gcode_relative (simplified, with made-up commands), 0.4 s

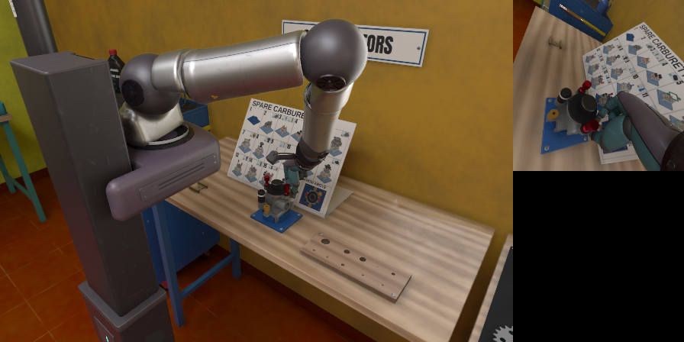R 419 -87 95, 2 1 -100, 58 82 2, 6, tips 16 31 124, 16 61 125, 7 45 63, -10 43 56, -22 42 51. Base. Camera -316 -592 657, 66 58 -48, 65 -76 -2

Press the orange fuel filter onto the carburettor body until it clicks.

G91 G1 X-0.2 Y0.3 Z-1.7 A0.0 B0.0 C0.0 S0.0
M100 (thumb) -1.1 -0.1 -0.1
